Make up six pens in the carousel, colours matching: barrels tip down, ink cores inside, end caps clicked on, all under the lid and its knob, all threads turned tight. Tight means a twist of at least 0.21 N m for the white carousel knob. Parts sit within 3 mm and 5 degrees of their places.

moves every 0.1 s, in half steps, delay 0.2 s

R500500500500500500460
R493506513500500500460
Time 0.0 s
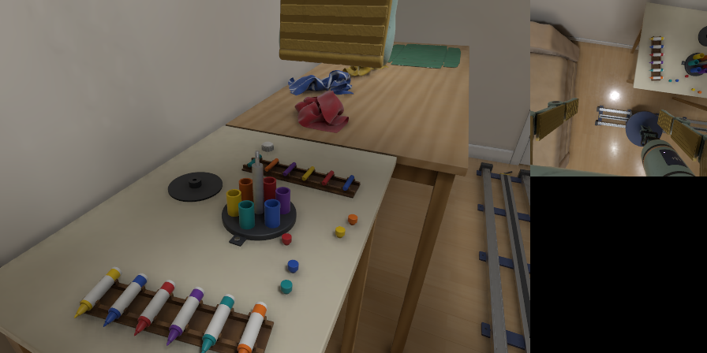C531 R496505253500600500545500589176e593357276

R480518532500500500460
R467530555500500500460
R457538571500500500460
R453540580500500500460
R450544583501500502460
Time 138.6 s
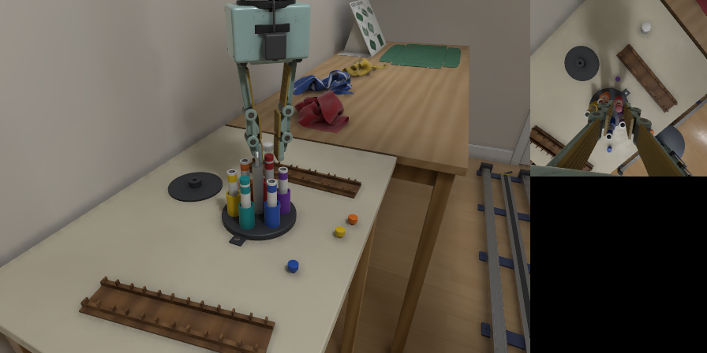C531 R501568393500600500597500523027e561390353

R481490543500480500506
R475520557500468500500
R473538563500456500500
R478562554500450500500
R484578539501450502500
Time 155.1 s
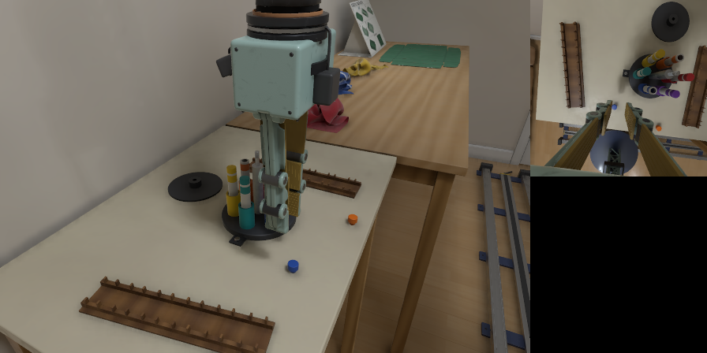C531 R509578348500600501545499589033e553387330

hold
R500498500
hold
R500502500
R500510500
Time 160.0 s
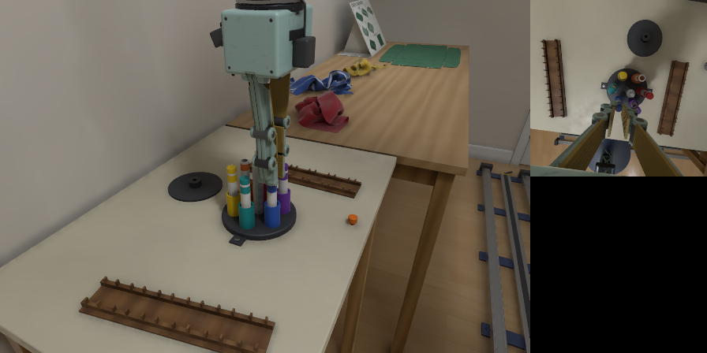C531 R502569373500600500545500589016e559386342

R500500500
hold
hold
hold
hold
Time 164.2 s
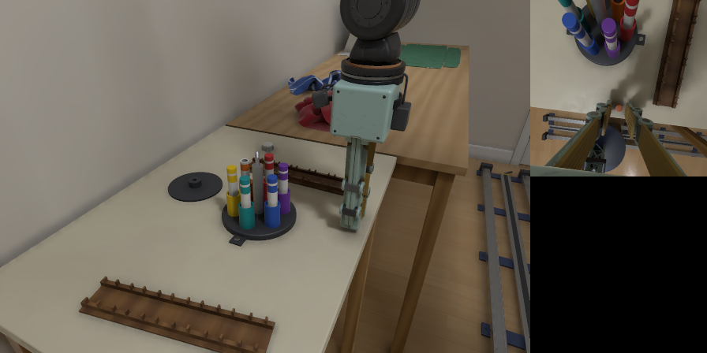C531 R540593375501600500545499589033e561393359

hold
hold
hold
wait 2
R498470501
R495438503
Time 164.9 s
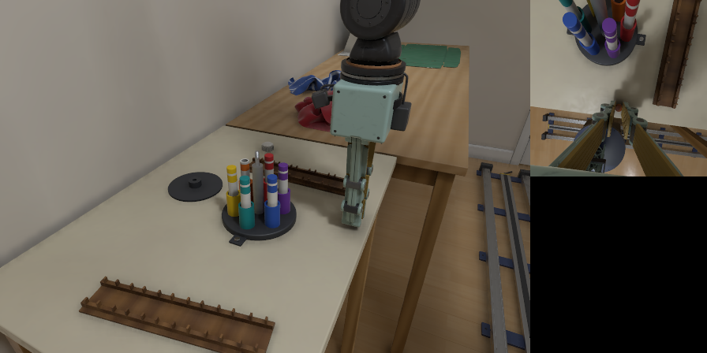C531 R540593375501600500545499589016e561393359

R483410506
R468406512
R450406516
R435414522
R420430527
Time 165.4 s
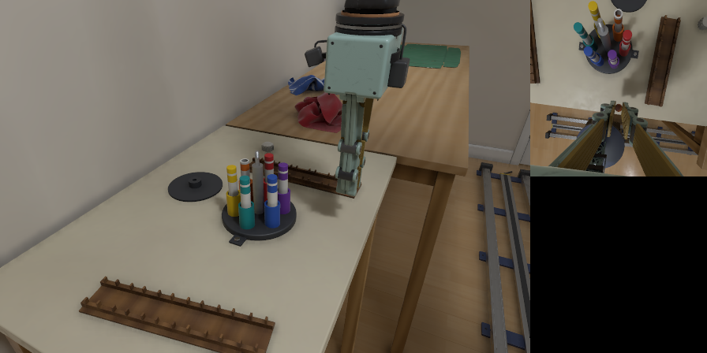C531 R534572377500600501545499589016e572380349

R410442530
R403454531
R398464533
R396478534
R397490536
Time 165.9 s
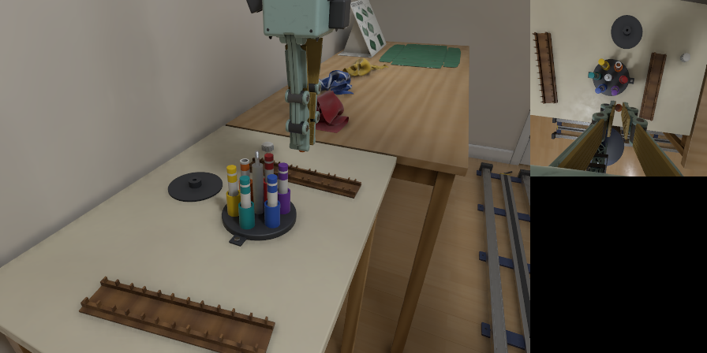C531 R511557385502600500545499589016e570379345

R412514531
R431534523
R457552513
R479552506
R492534502
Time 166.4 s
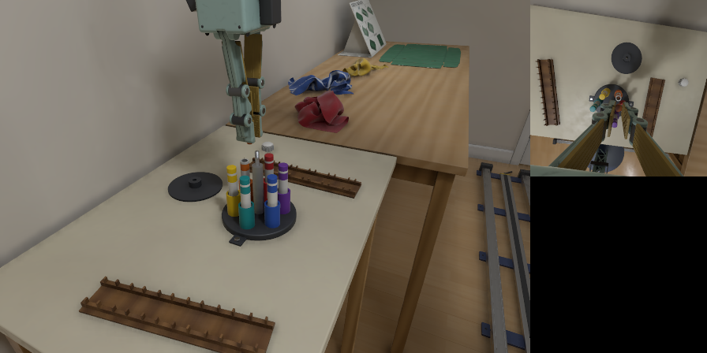C531 R491561392503600499545499590016e558391350

R498514501
hold
hold
hold
R502506499
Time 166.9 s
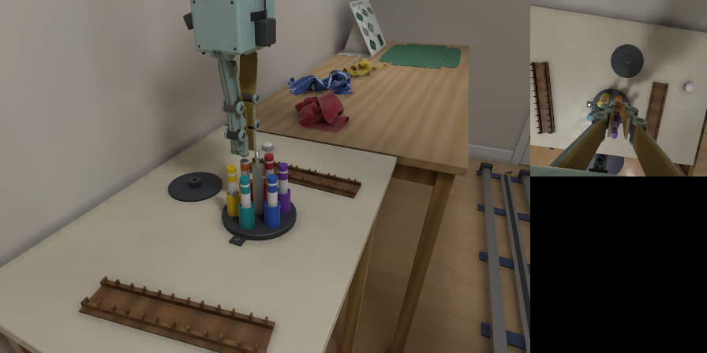C531 R490565392500600500545500589016e556392351

R500510500
R500512500
R500512500
R500512500
R500512500
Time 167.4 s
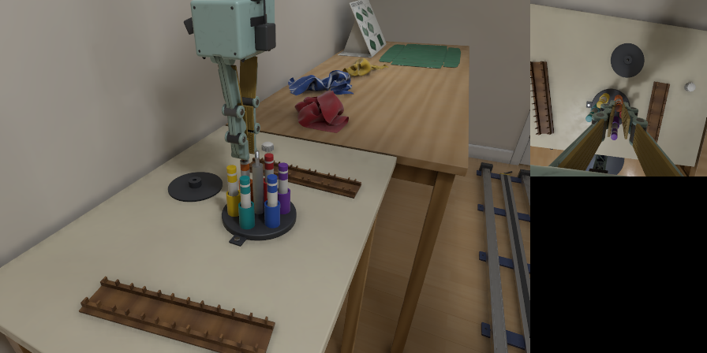C531 R490567392501600500545500589016e555394351

R500512500
R500512500
R502514499
R502518499
R500518500
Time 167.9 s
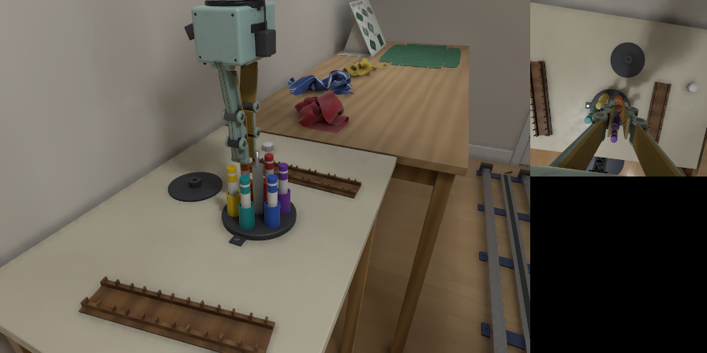C531 R490569392500600500545499589016e554394352

R500502500
hold
hold
hold
hold
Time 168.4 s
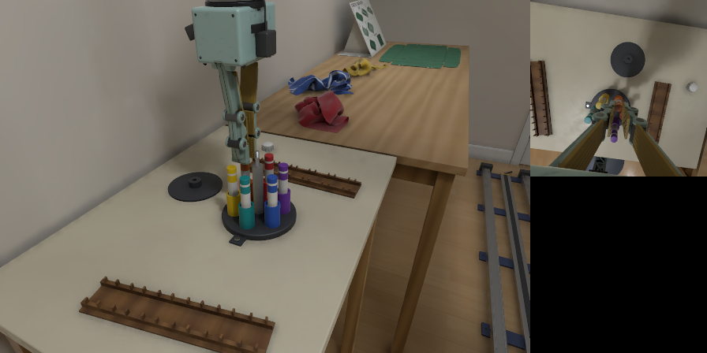C531 R490569392501600500545500590016e554394352

hold
R500502500500500500511
hold
hold
hold
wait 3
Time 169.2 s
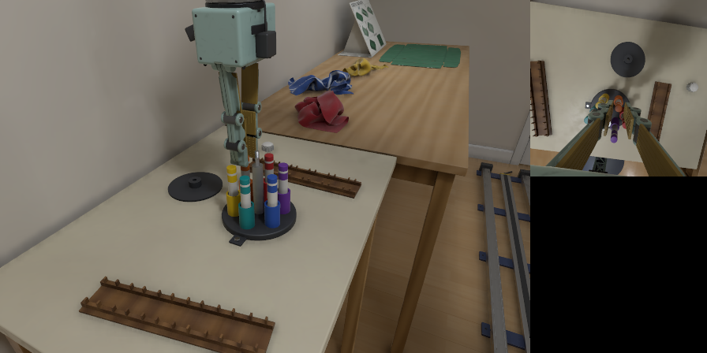C531 R490569392501600500545500589027e554395352

hold
R496482502
R492468506
R473478518
R449506532499500498519
R425534547
R414548552500500500500
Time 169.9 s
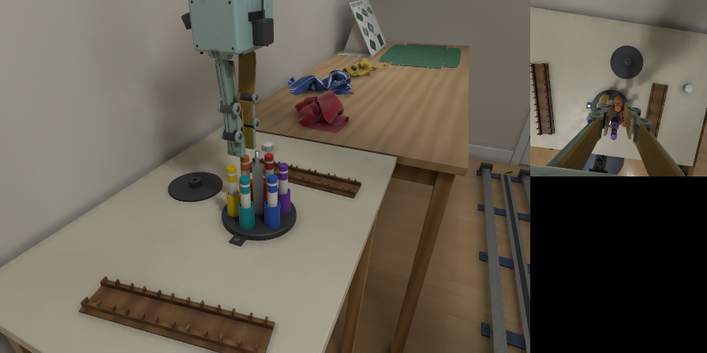C531 R486565394500600500545500589027e553396353

R409558555
R412562553
R430560544
R451554531
R474532515
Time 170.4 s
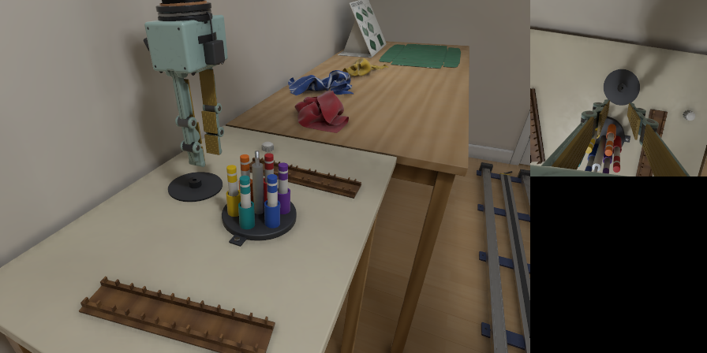C531 R465578407503600499545500589046e538419362

R491512504
R500500500
hold
hold
hold
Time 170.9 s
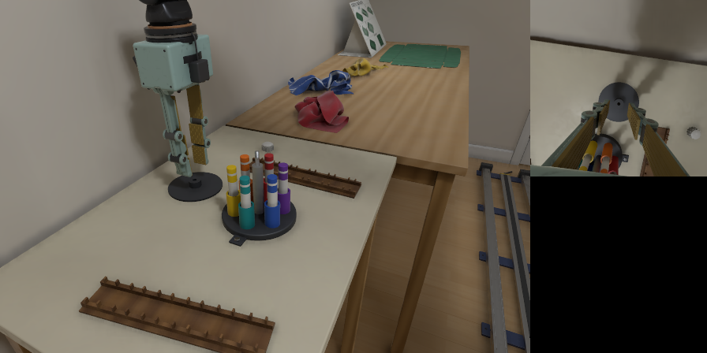C531 R460584410501600500545500590046e536423363

R500510500501500502500
R500522500
R500530500
R500532500
R500530500
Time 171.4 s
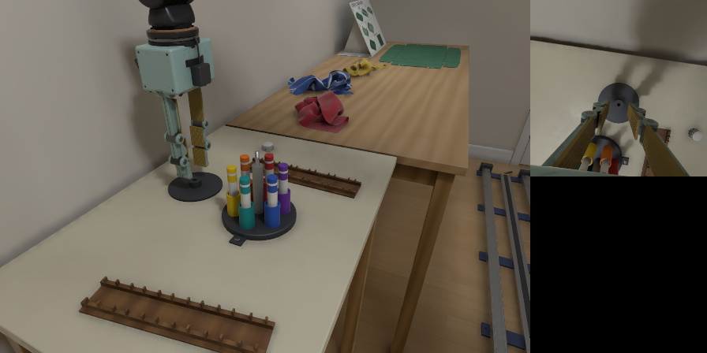C531 R460586410500600500545500589046e535424364

R500526500
R500516500
R500508500
hold
R500502500
